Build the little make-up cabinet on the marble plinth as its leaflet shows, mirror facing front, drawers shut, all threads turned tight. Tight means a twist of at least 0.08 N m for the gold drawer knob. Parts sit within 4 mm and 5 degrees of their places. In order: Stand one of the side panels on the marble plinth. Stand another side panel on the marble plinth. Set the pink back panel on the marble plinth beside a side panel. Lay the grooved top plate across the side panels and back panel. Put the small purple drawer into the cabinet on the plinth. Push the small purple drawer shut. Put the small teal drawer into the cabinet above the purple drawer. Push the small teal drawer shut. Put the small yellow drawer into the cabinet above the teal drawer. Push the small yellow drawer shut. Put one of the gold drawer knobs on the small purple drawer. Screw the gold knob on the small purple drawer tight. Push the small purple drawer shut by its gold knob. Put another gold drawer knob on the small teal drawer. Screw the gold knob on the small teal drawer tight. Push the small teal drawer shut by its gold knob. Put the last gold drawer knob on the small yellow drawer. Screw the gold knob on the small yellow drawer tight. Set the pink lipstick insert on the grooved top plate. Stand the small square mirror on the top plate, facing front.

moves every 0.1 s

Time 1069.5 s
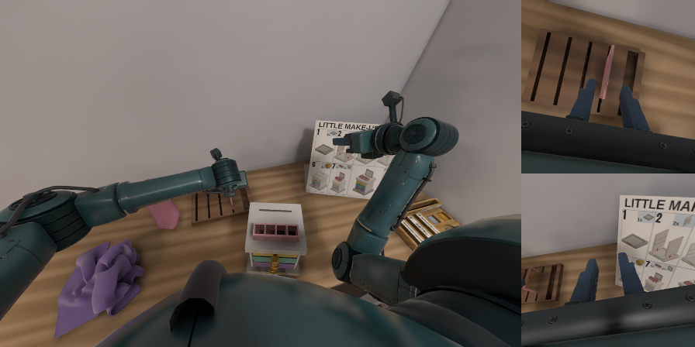C544 R559574361472556578594500534029e556609286 L472618354485583554597500526034e415564288 E485544

L500501501
L498508505499500500500
L496515510499499500500
L496521513
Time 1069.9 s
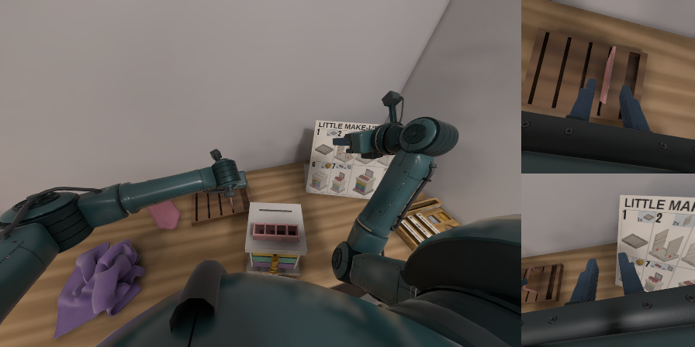C544 R559574361472556578594500534029e556609286 L471621356485583553596500526034e416566288 E485544

L496523514
L496521513
L497516511
L499509506
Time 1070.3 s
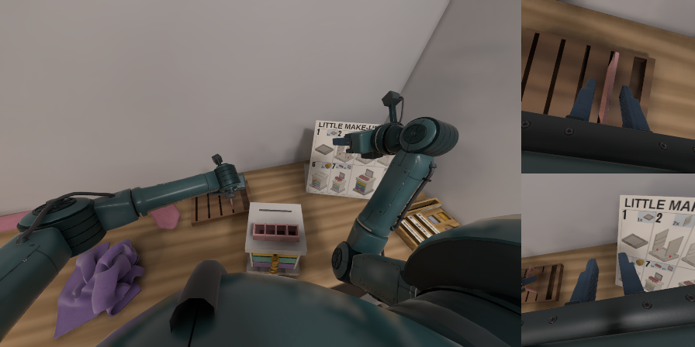C544 R559574361472556578594500534029e556609286 L470630362485583553596500527034e420569288 E485544

L499503502
hold
L500500500500500500466
hold
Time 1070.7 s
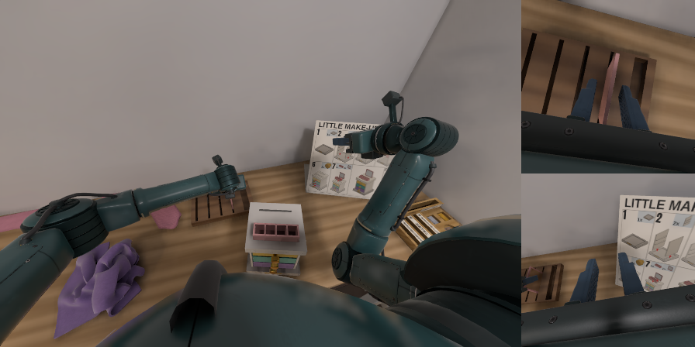C544 R559574361472556578594500534029e556609286 L469630362485583553596500526027e420569288 E485544

hold
hold
hold
hold
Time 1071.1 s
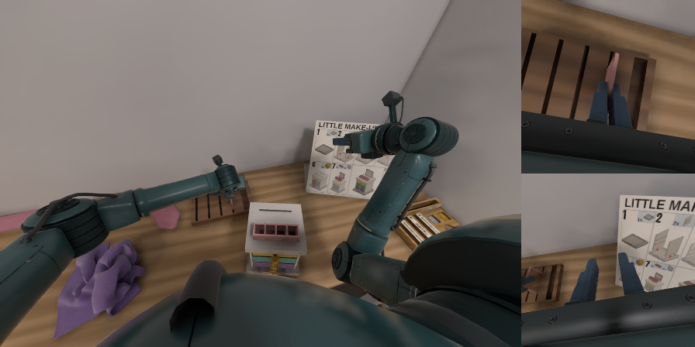C544 R559574361472556578594500534029e556609286 L469631362485583553596500526004e420569288 E485544

hold
hold
L499490500
L500479500500501500500
L504468497499505500500
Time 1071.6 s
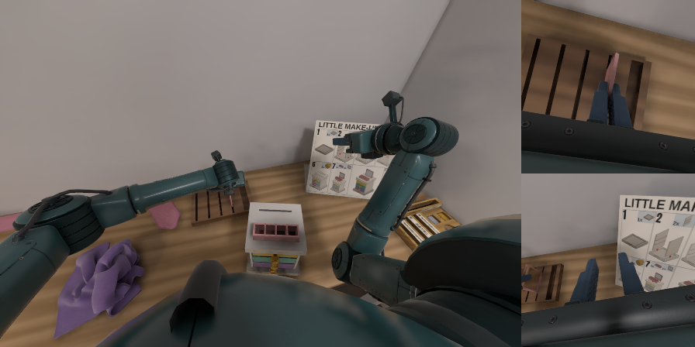C544 R559574361472556578594500534029e556609286 L470625362486583553597500525004e419568288 E485544

L510462491497512501500
L519459483494525502500
L527459476491537502500e484472501
L531459471490543502500e488470502
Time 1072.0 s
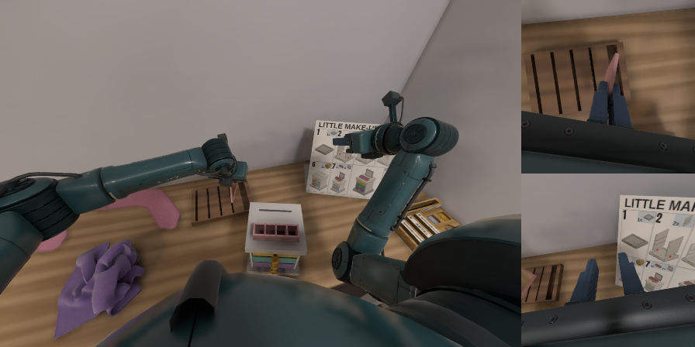C544 R559574361472556578594500534029e556609286 L479607354505588547599503484004e413558289 E485544

L531460470490543502500
L527467473491538501500
L524473477494533500500
L522478479496530498500
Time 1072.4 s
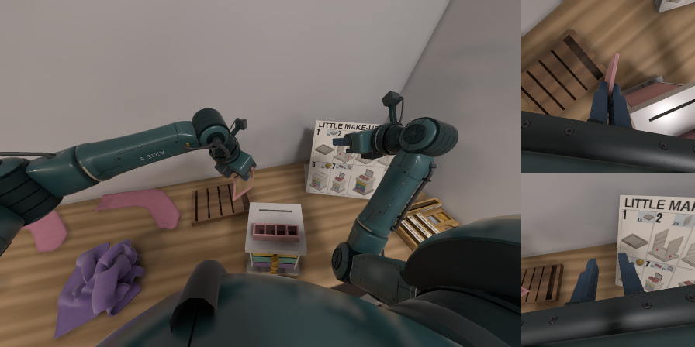C544 R559574361472556578594500534029e556609286 L490594343524592530576501435004e412549290 E485544

L521480480498527497500
L520481480499526496500
L520481479500526496500
L521480479501526495500
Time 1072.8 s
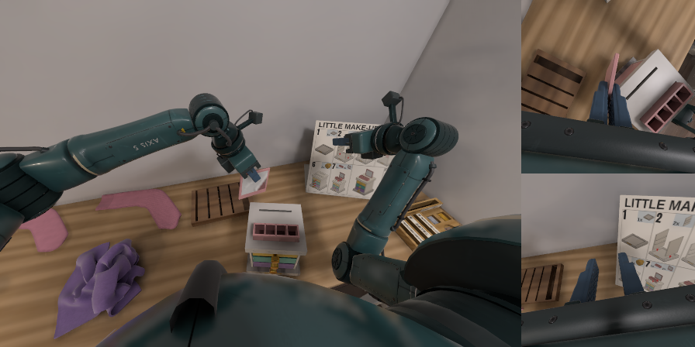C544 R559574361472556578594500534029e556609286 L499586335538591516546497411004e412548291 E485544

L523478478502527494500
L524480477503527493500
L523485477503526492500
L520499480503522492500
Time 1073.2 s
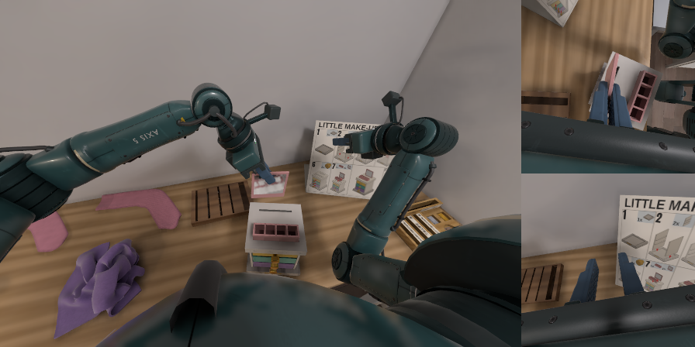C544 R559574361472556578594500534029e556609286 L508578325551586503509498400004e415548292 E485544

L516512484503517493500
L510519490503510496500
L504519496501504499500
L501512499500501500500
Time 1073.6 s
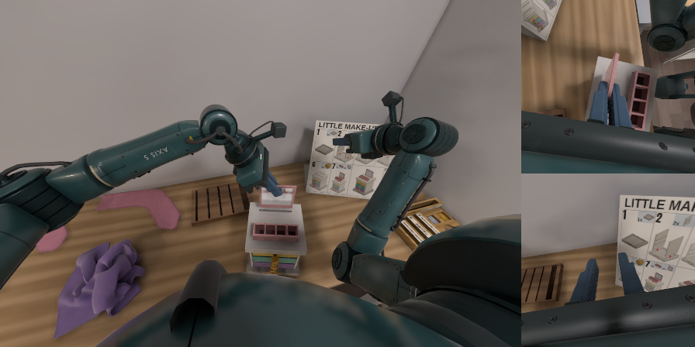C544 R559574361472556578594500534029e556609286 L512586321555583498496501400004e416555291 E485544

hold
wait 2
L500501500
L499503499
L499505499500500499500
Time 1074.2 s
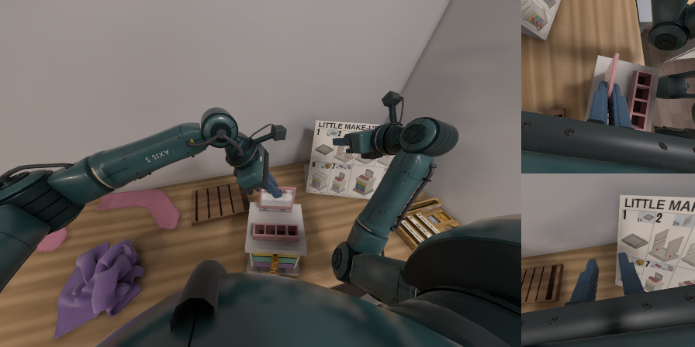C544 R559574361472556578594500534029e556609286 L512587321555583498496501400004e415556291 E485544

L500506499
L500506500
L500505500
L500505500
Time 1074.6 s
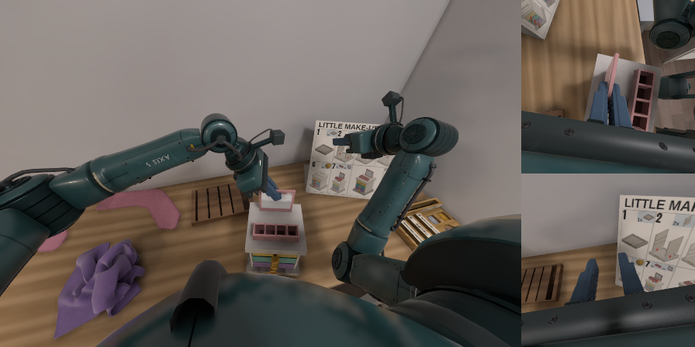C544 R559574361472556578594500534029e556609286 L512589321556583498496501400004e415557290 E485544

L500506500
L500506500
hold
L500501500
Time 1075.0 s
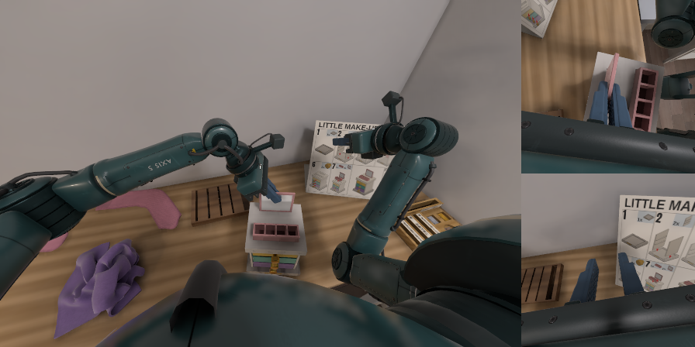C544 R559574361472556578594500534029e556609286 L512591321556583498496501400004e415558290 E485544

hold
hold
L500500500500500500516
hold
hold
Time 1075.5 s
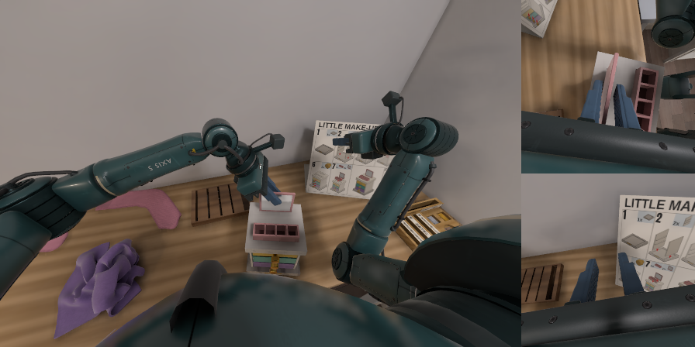C544 R559574361472556578594500534029e556609286 L512591321556583498496501400020e415558290 E485544

L500500500
L498497500
L494491500
L488483501
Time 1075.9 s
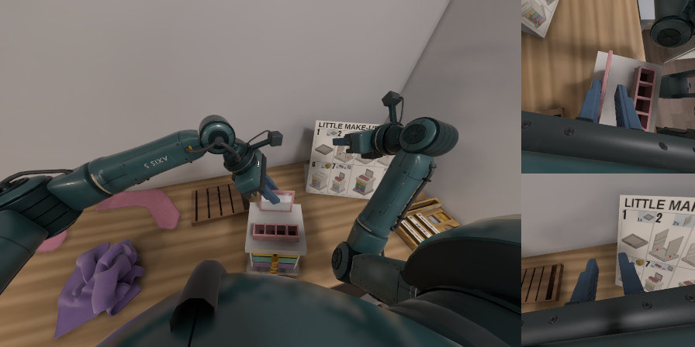C544 R559574361472556578594500534029e556609286 L510589321556583498496501400020e414558290 E485544

L482475500
L480471499500500500509
L480472496
L481476492500500500521
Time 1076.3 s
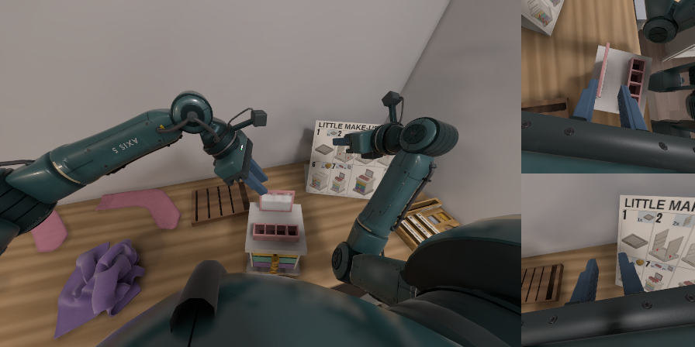C544 R559574361472556578594500534029e556609286 L502577320556583499496501400034e408552288 E485544

L482480488
L484483486500500500517
L485483487
L485484487500500501507
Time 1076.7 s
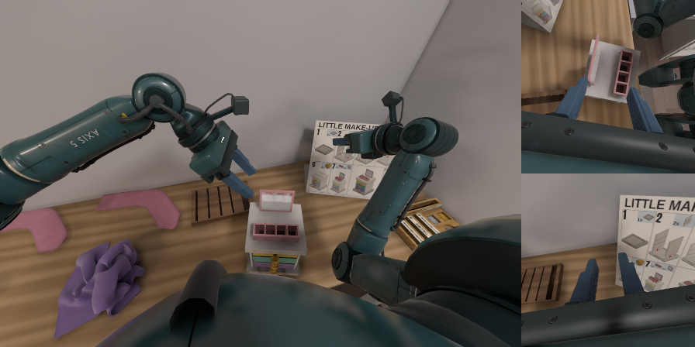C544 R559574361472556578594500534029e556609286 L495569315556583499496502400059e401549284 E485544

L484483485
L484484486
L486486489
L491491493
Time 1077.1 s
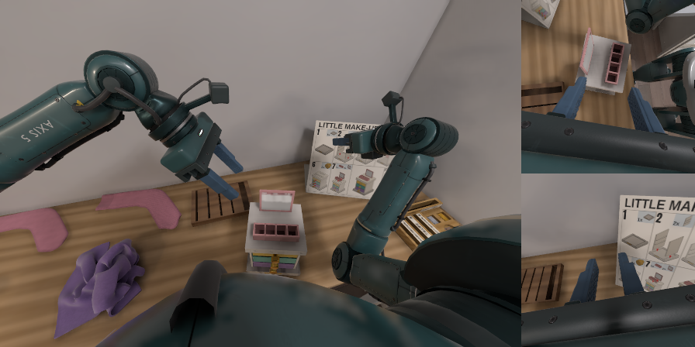C544 R559574361472556578594500534029e556609286 L489563309556583499496502400059e396546281 E485544

L497496496
hold
hold
L505505504500500500497
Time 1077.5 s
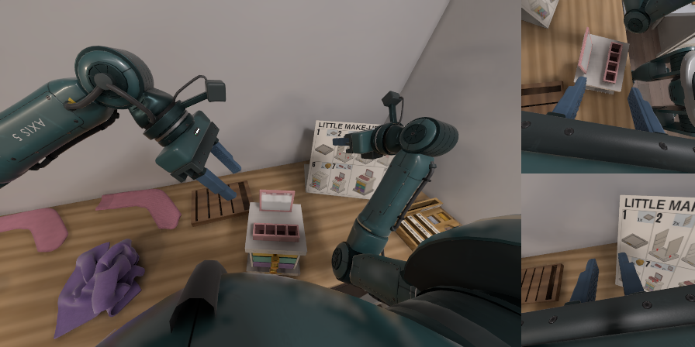C544 R559574361472556578594500534029e556609286 L489563309556583499496502400059e395545280 E485544

L510511509500500500490
L517518514
L522523517500500500492
L524526519
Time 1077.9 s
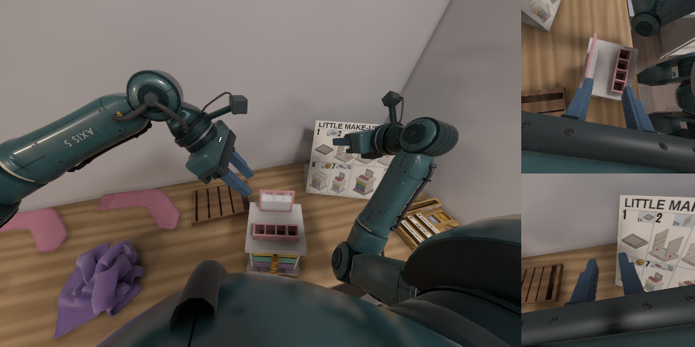C544 R559574361472556578594500534029e556609286 L496571315555583499496501400041e401548284 E485544

L524526519500500500496
L521524516
L518521512
L515519506
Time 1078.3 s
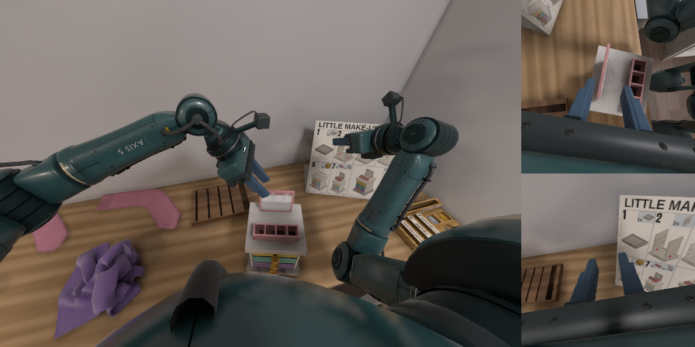C544 R559574361472556578594500534029e556609286 L505581321555583498496501400037e409553288 E485544

L512516502
L510515500
L510515500
L509514500
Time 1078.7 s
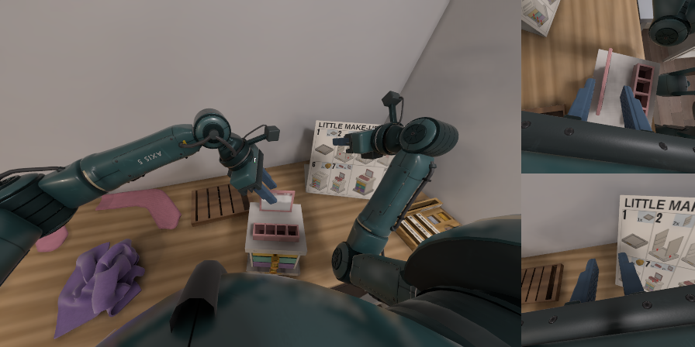C544 R559574361472556578594500534029e556609286 L509588321555583499496501400037e413556289 E485544

L508511500
L505506500
hold
hold
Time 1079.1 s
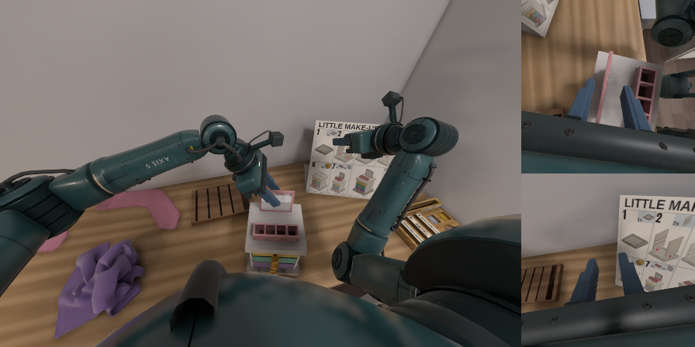C544 R559574361472556578594500534029e556609286 L511590321555583499496501400037e415558290 E485544

L499500499500500500473
hold
L500500500
hold
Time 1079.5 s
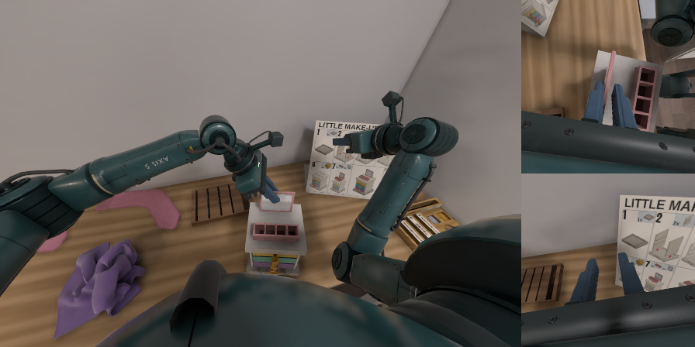C544 R559574361472556578594500534029e556609286 L511590321555583499496501400009e414558290 E485544

hold
hold
hold
hold
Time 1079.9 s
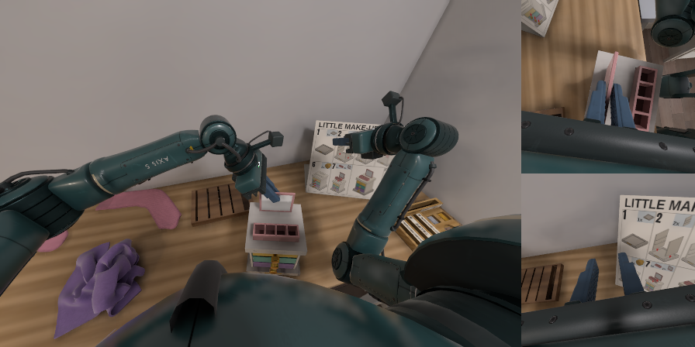C544 R559574361472556578594500534029e556609286 L511590321555583499496501400009e414558290 E485544

hold
L500500500500500500517
hold
hold
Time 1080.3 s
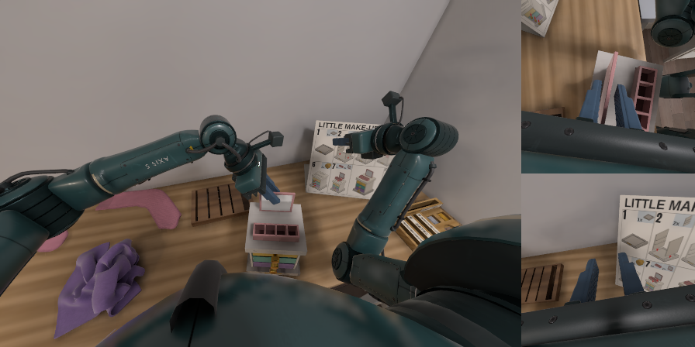C544 R559574361472556578594500534029e556609286 L511590321555583499496501400024e414558290 E485544

hold
hold
L497495500
L493489500
L487481501
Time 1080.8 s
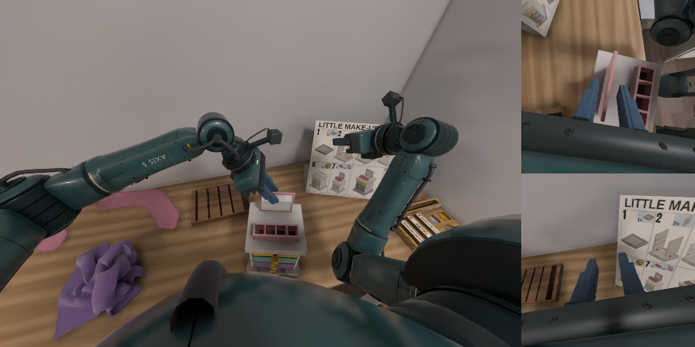C544 R559574361472556578594500534029e556609286 L510588321555583499496501400026e413557290 E485544

L483475500500500500508
L481473498
L481474494500500500515
L482478490
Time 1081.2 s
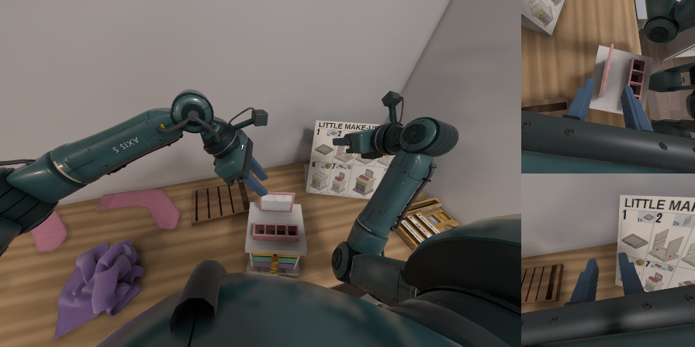C544 R559574361472556578594500534029e556609286 L502577320555583499496502400043e408552288 E485544

L483482487500501500513
L484483487
L485484487500500500505
L484484486
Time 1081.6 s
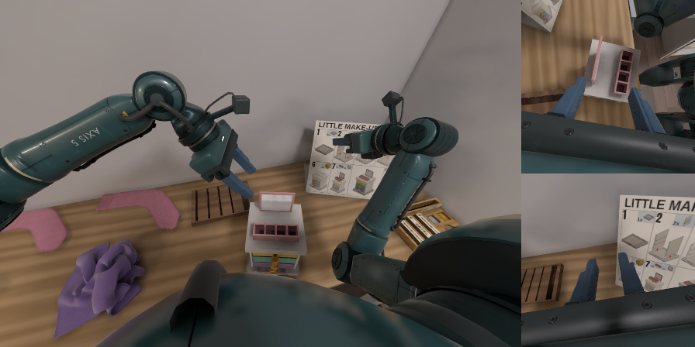C544 R559574361472556578594500534029e556609286 L495569315556583499496502400059e401549284 E485544

L484483485
L485484487
L489488490
L493493494
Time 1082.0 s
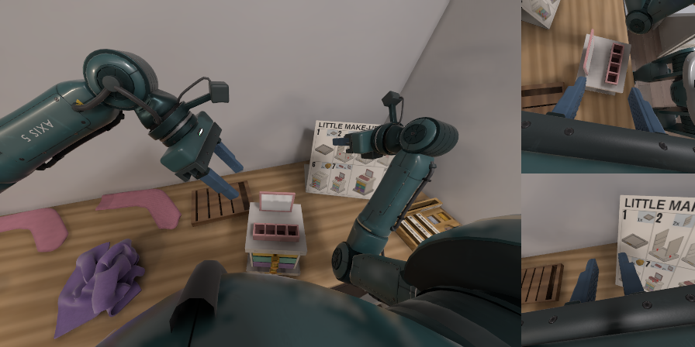C544 R559574361472556578594500534029e556609286 L489563309556583500496502400059e396546281 E485544

hold
hold
hold
L500500500
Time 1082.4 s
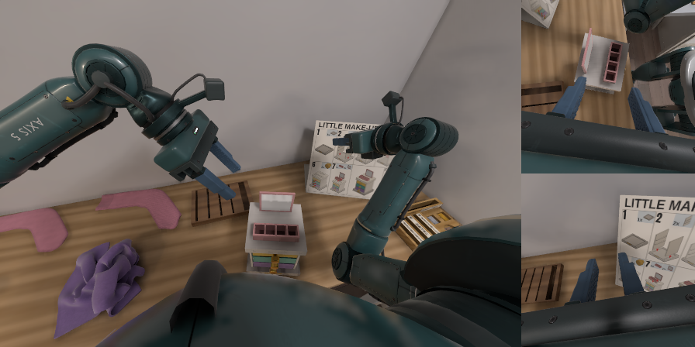C544 R559574361472556578594500534029e556609286 L488562309556583499496502400059e395546280 E485544

hold
hold
hold
hold
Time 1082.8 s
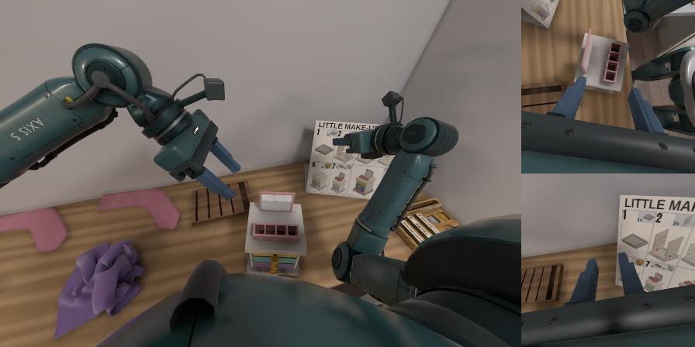C544 R559574361472556578594500534029e556609286 L488562309556583499496502400059e395546280 E485544

hold
hold
hold
hold
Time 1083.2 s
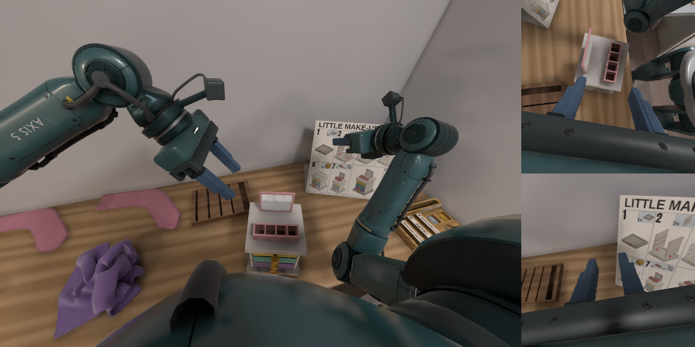C544 R559574361472556578594500534029e556609286 L488562309556583499496502400059e395546280 E485544

done
